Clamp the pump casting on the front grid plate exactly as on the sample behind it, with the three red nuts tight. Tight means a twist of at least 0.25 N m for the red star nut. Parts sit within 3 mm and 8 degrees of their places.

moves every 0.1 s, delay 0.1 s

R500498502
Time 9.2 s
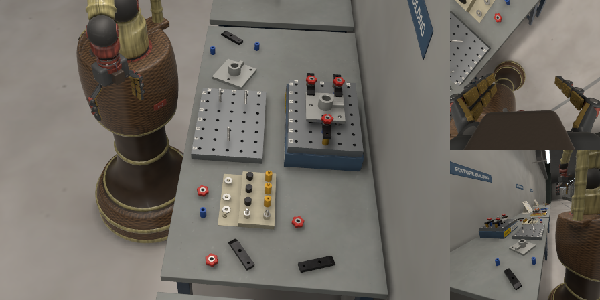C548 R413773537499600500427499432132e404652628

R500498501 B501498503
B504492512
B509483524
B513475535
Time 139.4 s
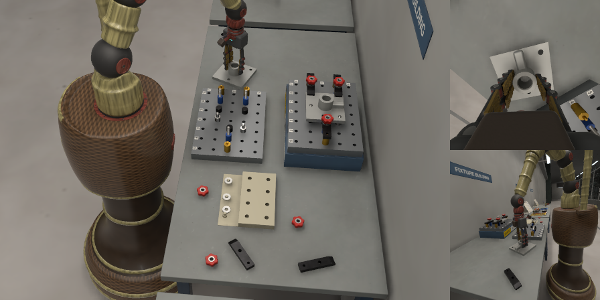C548 R505847677500600500576500435050e461691634

hold
hold
R499492499
R499483498500501500500
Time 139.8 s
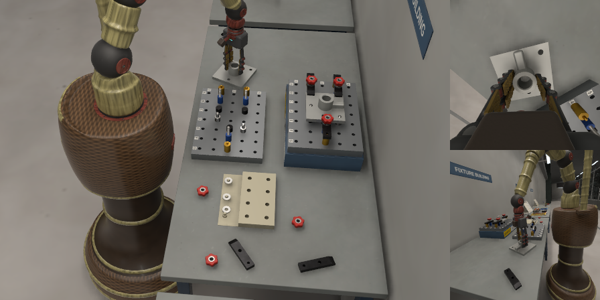C548 R505847676500600500576500435050e461691634

R499467495501503500500
R499456489501505500500
R498451478500509500500
R498455470500512500500
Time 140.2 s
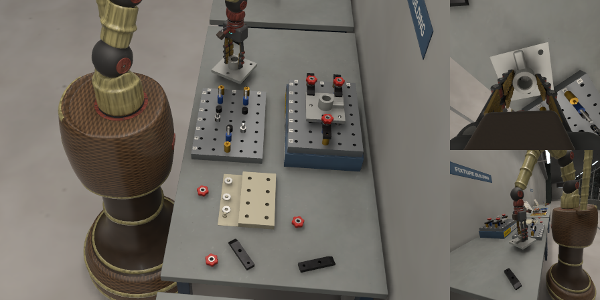C548 R505834673500600500572500431050e457683629

R498462463500515500500
R497469458499517500500
R497473455499519500500
R497477453499520500500
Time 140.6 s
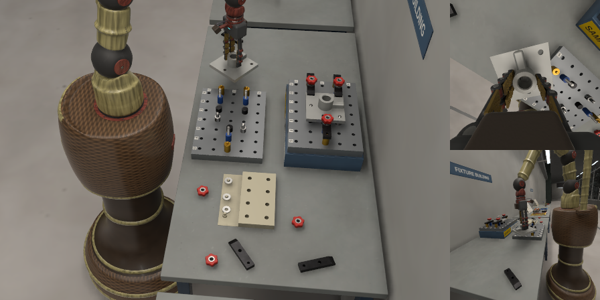C548 R504820657500600500554500416050e451671615

R496481451499521500500
R496484450499521500500
R496487450500521500500
R497490450500521500500
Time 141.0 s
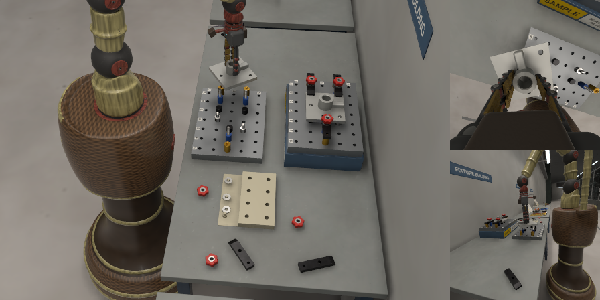C548 R502814636500600500525500403050e444664602

R497495449499521500500
R497499449499521500500
R496506451499521500500
R497511454499520500500
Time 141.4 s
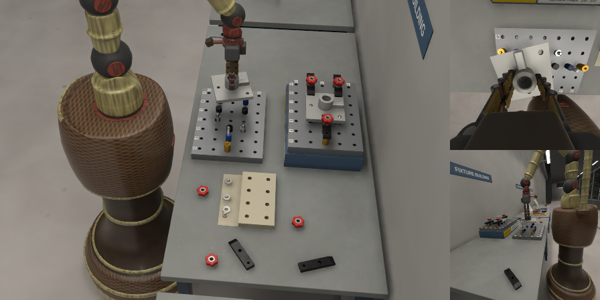C548 R501814615500600501494501400050e441661592

R497517464499515500500
R498520474499510500500
R498517486499506500500
R499509494
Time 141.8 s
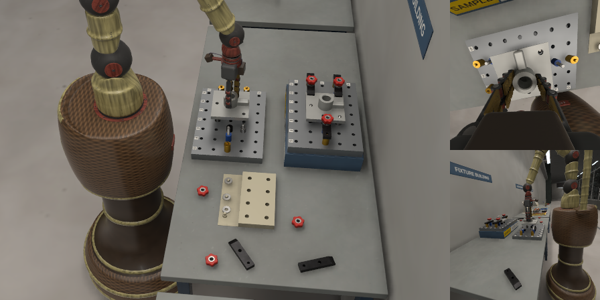C548 R500823601500600500474500403050e445664588

R499503498
R498500499500500500500
R499498499
Re509500502
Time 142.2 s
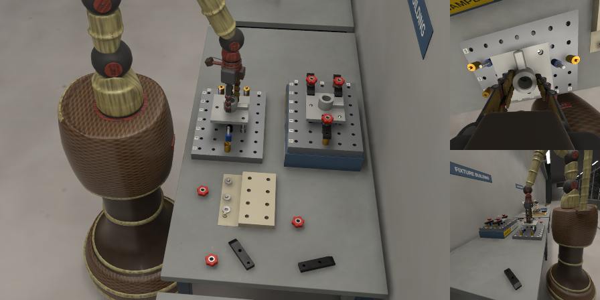C548 R500826600500600500473500404050e448666588

R500496499
hold
hold
hold
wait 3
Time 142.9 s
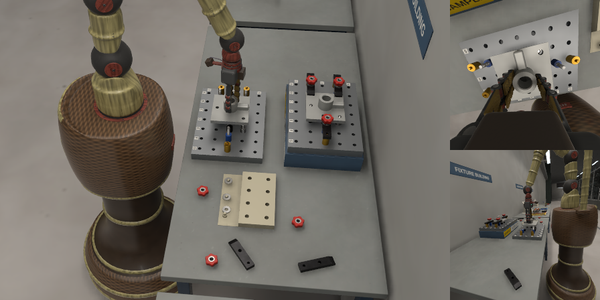C548 R500826600500600500473500404050e449665588

R499500499
R499504499
R498506499
R499505499
R498506499
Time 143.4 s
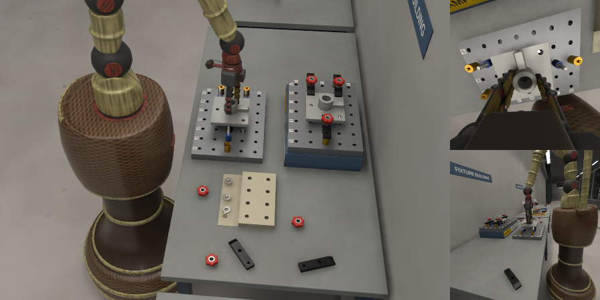C548 R500829600500600500473500404050e452667589

R498506499
R499506499
R499504499
R499501499
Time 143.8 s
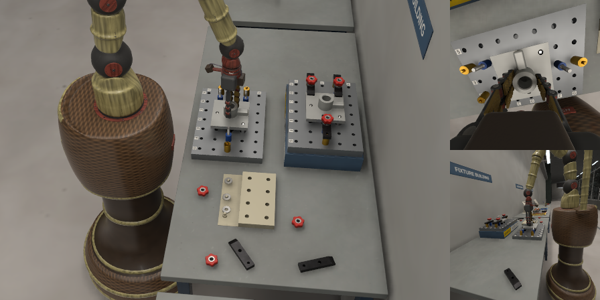C548 R500833600500600500473500404050e455670589

hold
hold
R499500500500500500512
hold
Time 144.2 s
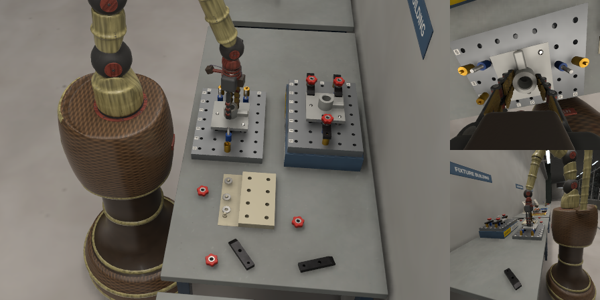C548 R500834600500600500473500404050e456670590

hold
hold
hold
hold
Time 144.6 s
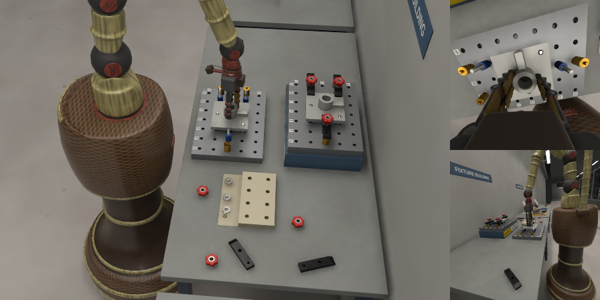C548 R500834600500600500473500404052e456670590

hold
R498498498
hold
hold
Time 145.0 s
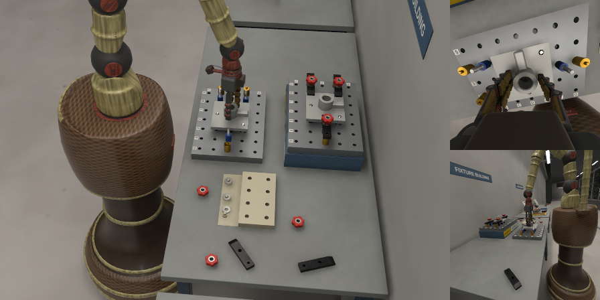C548 R500834600500600500473500404062e456670590

hold
R499491499
R499483499500500500480
R499475499
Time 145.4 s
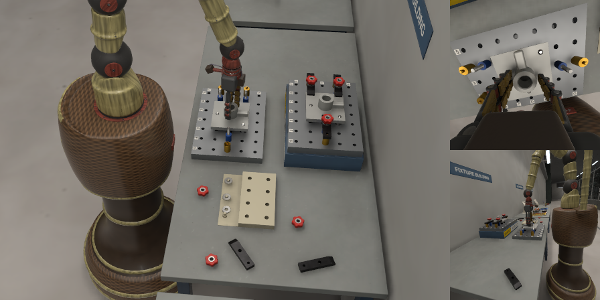C548 R500832600500600500473500404062e455670589

R499473498
R499479487500502500500
R501488473500504500500
R503495456500507500500
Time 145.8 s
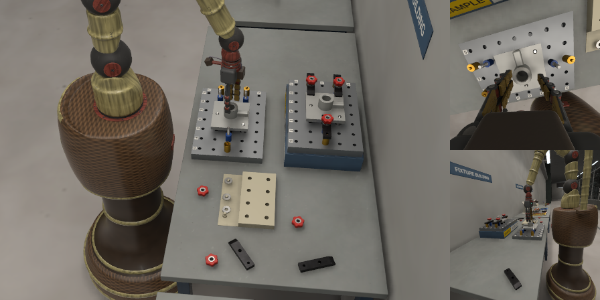C548 R500823597500600500471500404059e448664587

R502498443500509500500
R502501436500510500500
R502503435499510500500
R502505435498510500500
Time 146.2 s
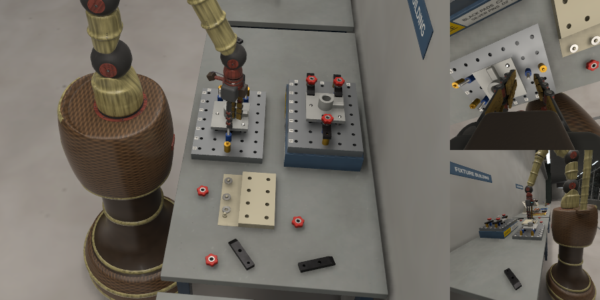C548 R502823572500600501459502409042e447664576

R502505436498510500500
R503505435499510500500
R502506435499510500500
R503507435498510500500
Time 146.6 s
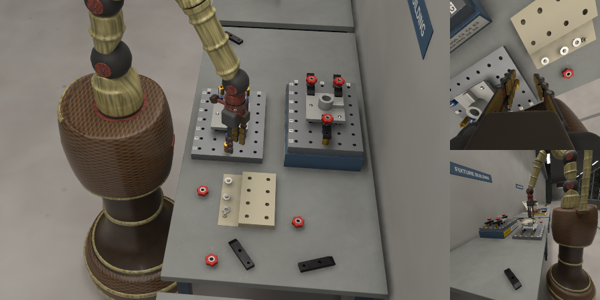C548 R503826545500600502446502416042e451666563

R503508435498510500500
R503508435498510500500
R503508435498510500500
R503509436498510500500
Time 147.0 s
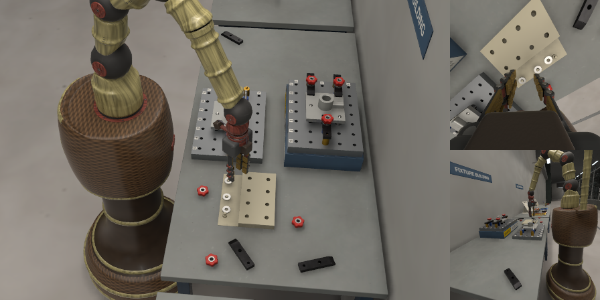C548 R504830517500600502434501425042e454672548

R503510437498510500500
R503510437498510500500
R503511437498510500500
R503513438499509500500
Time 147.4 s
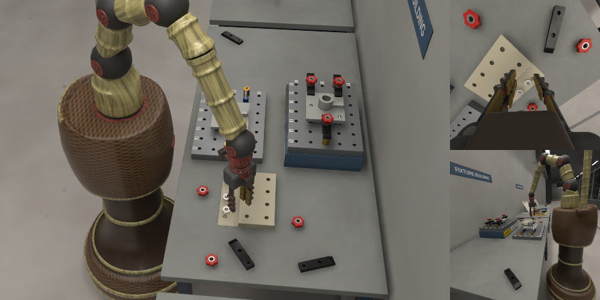C548 R505835490500600501423501436042e457680532

R503514441499509500500
R502514449498508500500
R502513460498506500500
R501510476498504500500
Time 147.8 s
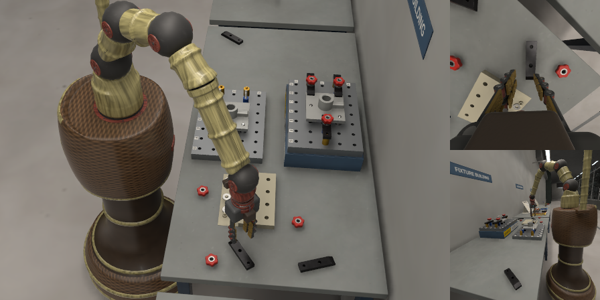C548 R506841466500600501416500446042e460691517

R500507489
R500503496499501499500
R500501499
R499500500
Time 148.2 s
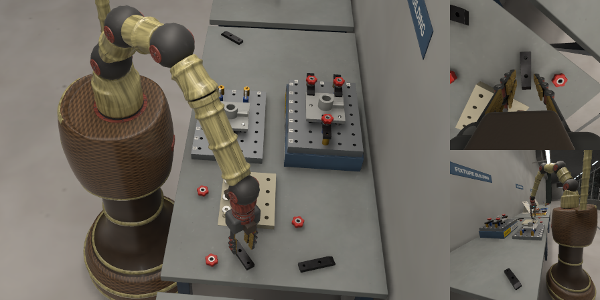C548 R507844461500600501414501448042e460696513

R499499500499500500500
hold
R500498501
hold
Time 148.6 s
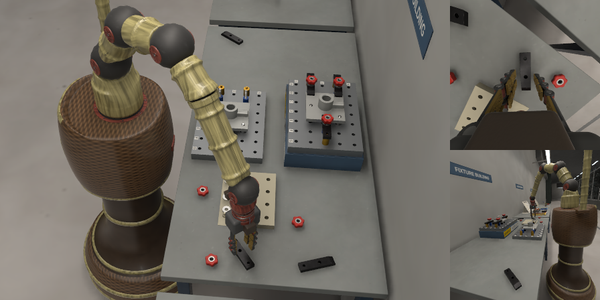C548 R507845460500600500414500448042e461696513

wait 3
R499498502
R499498503
hold
hold
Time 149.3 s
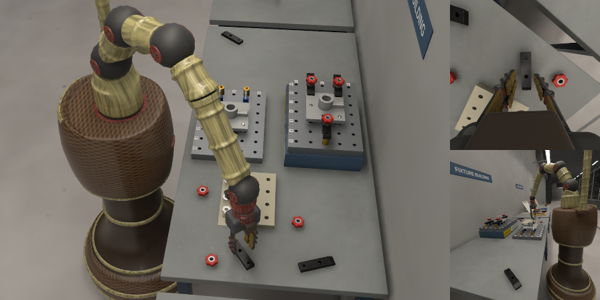C548 R507845461500600500414500448042e461696513

hold
R497501502
R495505504
R495510504
R497513503
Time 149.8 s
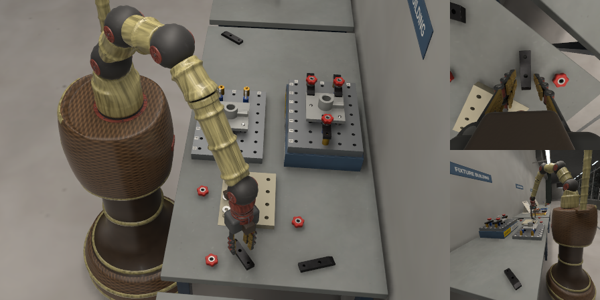C548 R506847462500600500414500448042e461696513

R498511502
R499506501
R499502500
hold
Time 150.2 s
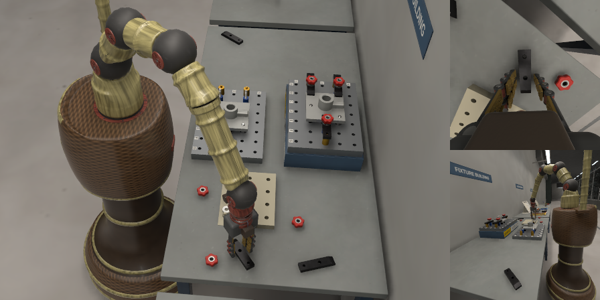C548 R505851462500600500414500448042e462699511

hold
R500497501500500500476
hold
hold
R499499501
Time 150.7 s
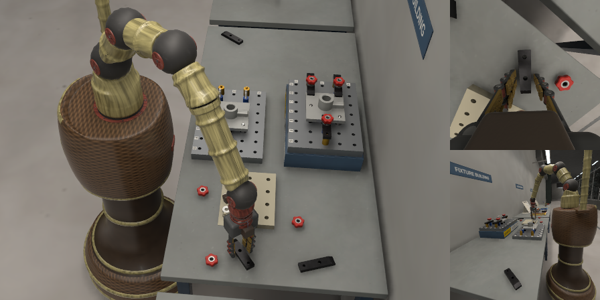C548 R506851462500600500414500448042e462699511

hold
hold
hold
hold
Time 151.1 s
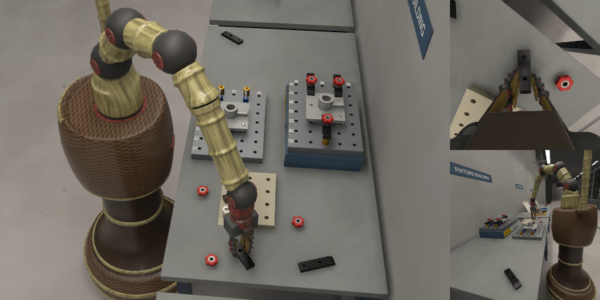C548 R506851462500600500414500448028e462700511

hold
hold
R499491502
R499484504500501500500
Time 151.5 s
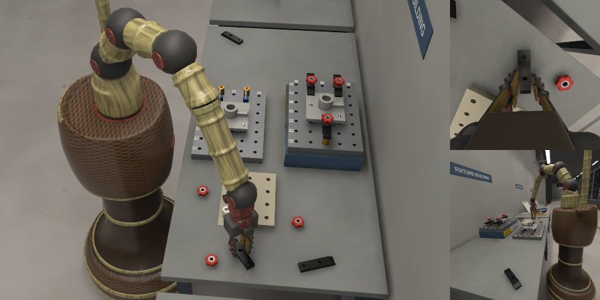C548 R505851462500600500414500448028e462700511

R498479514500503500500
R496477529500504500500
R496476546499506500500
R496476557500509500500
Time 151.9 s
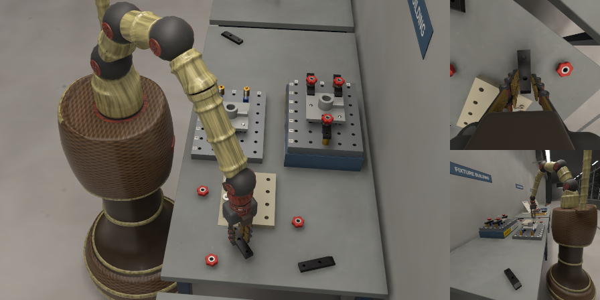C548 R505844470500600500412500452028e460693516

R494478563501510500500
R494479563501510500500
R494481563501510500500
R495482563501510501500
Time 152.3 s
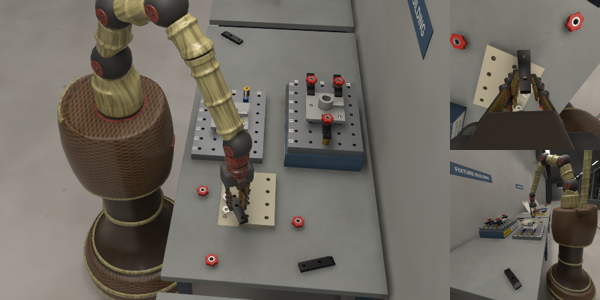C548 R503835497501600499406500466028e457680533

R495483564501510501500
R494484564501510500500
R494485565501510500500
R494485565502510500500
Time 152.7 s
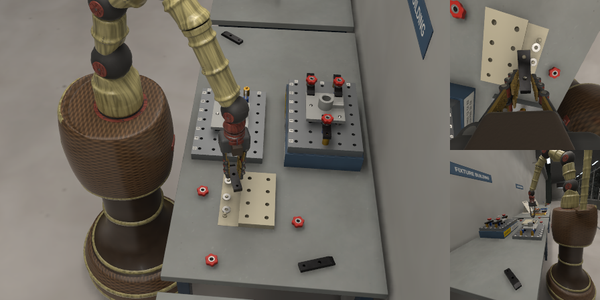C548 R501829524500600499402500480028e453671549

R494486565502510500500
R494487564501510500500
R495489564501510500500
R495491562502509500500
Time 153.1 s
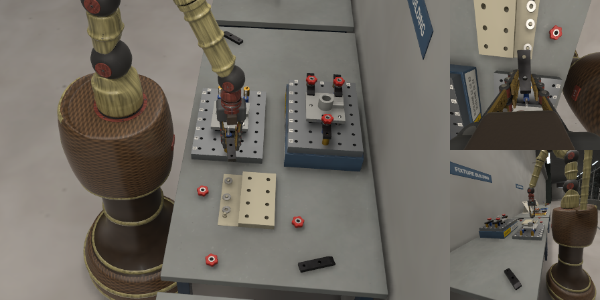C548 R499824552500600498400500495028e447665565

R495495554502508500500
R496498543502507500500
R497502527501505500500
R499503513
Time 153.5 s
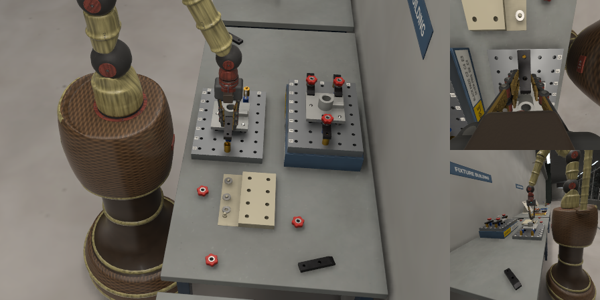C548 R498823574501600499400501506028e444663575

R500502504501501500500
R500500501
hold
Re508500500
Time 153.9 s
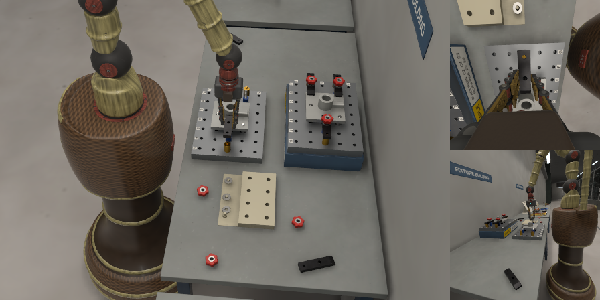C548 R498824576500600500400500508028e446664577

R499498500
hold
hold
hold
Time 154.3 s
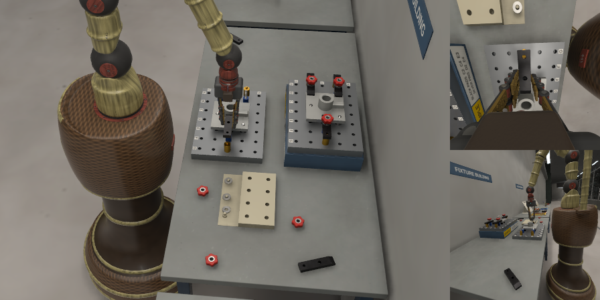C548 R498825576500600500400500508028e447664577

hold
hold
R499498498
hold
R499498498
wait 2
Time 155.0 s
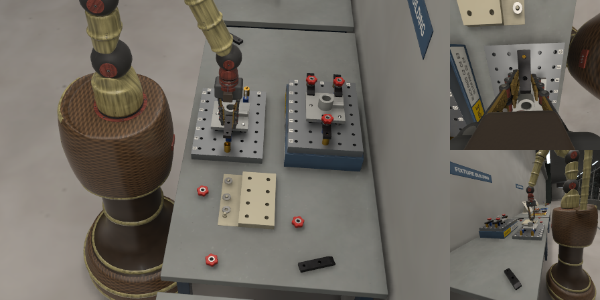C548 R498825576500600500400500508028e447664577

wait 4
R498501499
R498505499
R499506499
R499505499
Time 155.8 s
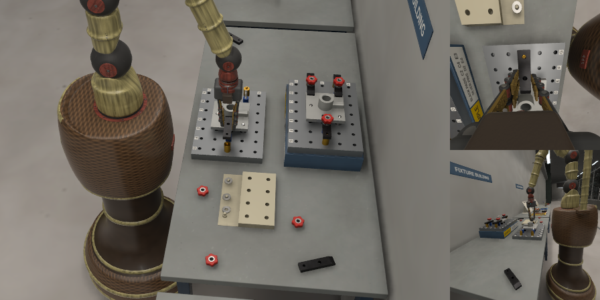C548 R498827576500600500400500508028e448664577

hold
R499499499
hold
hold
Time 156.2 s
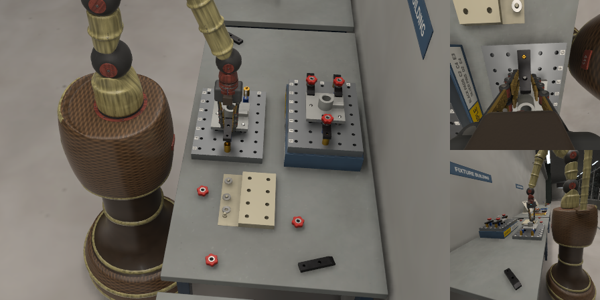C548 R498828576500600500400500508028e449665576

R499503499
R499509499
R499512499
R499511499
